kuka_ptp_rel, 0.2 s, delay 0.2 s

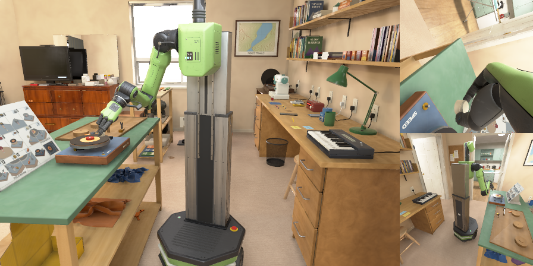R joints -12 25 128 -71 -16, 433 -308 152, 20 -54 -82, 94 34 0, 11, tips 16 29 124, 16 65 125, 6 45 63, -10 43 56. Torso joints 799. Base. Camera 1380 490 475, -90 -33 -27, -34 94 0

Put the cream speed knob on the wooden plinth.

PTP_REL {A1 -0.38, A2 -0.29, A3 -1.22, A4 1.74, A5 -0.46}
GRIP(0.0)
SET_base({forward 0.3, left 0.0, turn_left -0.05})
